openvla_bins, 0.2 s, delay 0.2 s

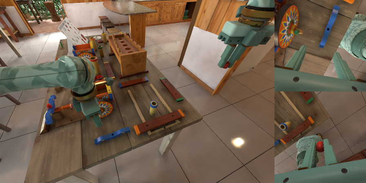R 302 -96 377, 0 70 71, 100 1 -2, 17. L -159 97 432, -1 71 71, 48 62 -62, 62. Base. Head 0 45. Camera 547, 0 -71 -71

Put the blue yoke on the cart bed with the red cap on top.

128 128 128 128 128 128 0 135 151 148 127 132 133 143 128 128 128 128 128
